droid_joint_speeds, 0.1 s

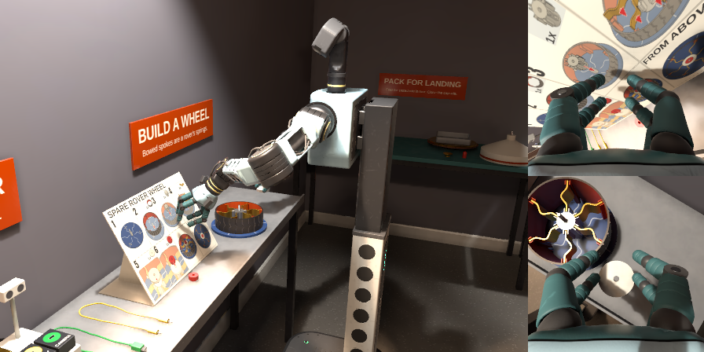R joints 28 68 -66 138 29 -57 133, 379 -152 135, 46 28 -85, 53 -85 1, 43, tips 19 -30 131, 19 30 131, -19 32 131, -19 -32 131. L joints 15 81 -46 131 19 -61 108, 456 337 166, 64 17 -75, -53 -60 -60, 28, tips 18 22 132, 19 -22 131, -19 -22 131, -19 22 131. Torso joints 796. Base. Camera -266 1591 762, 32 -90 -30, -94 -34 2

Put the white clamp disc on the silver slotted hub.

[0.31, -0.70, -0.10, -0.38, 0.36, -0.25, -0.68, 0.61, 0.000, 0.000, 0.000, 0.000, 0.000, 0.000, 0.000, 0.000, 0.000, 0.000, 0.014, -0.001, 0.00, 0.00, 0.00, 0.00, 0.00, 0.00, 0.00, 0.75, 0.000, 0.000, 0.000, 0.000, 0.000, 0.000, 0.000, 0.000, 0.000, 0.000, 0.000, 0.000, 0.000, 0.000, 0.000, 0.00]
